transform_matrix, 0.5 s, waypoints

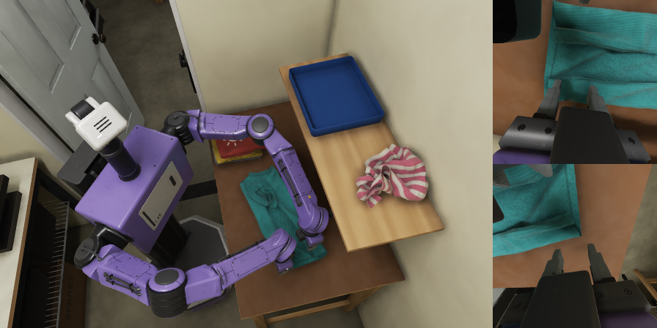R 537 -11 73, -1 0 -100, 70 -72 0, 45. L 600 107 61, -1 0 -100, -70 71 0, 47. Base. Camera 639 -291 1223, -27 45 -85, 91 40 -8
right matrix: 0.717 0.697 -0.006 0.537 0.697 -0.717 -0.004 -0.011 -0.007 -0.001 -1.000 0.073; gripper: 0.045
left matrix: -0.709 -0.705 -0.008 0.600 -0.705 0.709 -0.005 0.107 0.009 0.002 -1.000 0.061; gripper: 0.047
base: 0.000 0.000 0.000

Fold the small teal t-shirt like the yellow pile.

right matrix: 0.711 0.703 -0.001 0.537 0.703 -0.711 0.001 0.027 0.000 -0.001 -1.000 0.038
left matrix: -0.709 -0.705 -0.004 0.639 -0.705 0.709 -0.004 0.116 0.006 0.000 -1.000 0.037
